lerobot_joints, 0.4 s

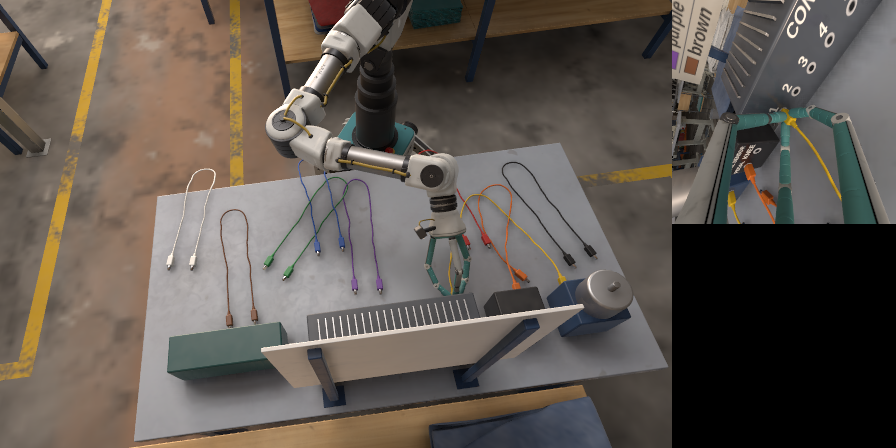R joints -30 77 43 106 -145 70 65, 538 -710 61, 48 -62 -62, -37 49 -79, 7, tips 0 -2 196, 11 9 199, -10 9 199. Torso joints 234. Base. Camera 506 -1121 1039, -27 40 -87, 88 47 -6
{"j1.pos": -29.6, "j2.pos": 77.0, "j3.pos": 42.9, "j4.pos": 105.6, "j5.pos": -144.7, "j6.pos": 70.5, "j7.pos": 65.1, "grip.pos": 4, "thumb_x.pos": 0.0, "thumb_y.pos": -1.7, "thumb_z.pos": 195.7, "index_x.pos": 10.6, "index_y.pos": 8.7, "index_z.pos": 198.9, "middle_x.pos": -10.5, "middle_y.pos": 8.7, "middle_z.pos": 198.7, "t1.pos": 234.1, "forward.pos": 0.0, "left.pos": 0.0, "turn_left.pos": 0.0}

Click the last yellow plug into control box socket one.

{"j1.pos": -29.7, "j2.pos": 76.6, "j3.pos": 42.8, "j4.pos": 105.9, "j5.pos": -145.5, "j6.pos": 70.3, "j7.pos": 65.3, "grip.pos": 17, "thumb_x.pos": 0.0, "thumb_y.pos": 3.0, "thumb_z.pos": 193.8, "index_x.pos": -27.5, "index_y.pos": -6.4, "index_z.pos": 179.8, "middle_x.pos": 27.4, "middle_y.pos": -5.4, "middle_z.pos": 179.7, "t1.pos": 234.1, "forward.pos": 0.0, "left.pos": 0.0, "turn_left.pos": 0.0}
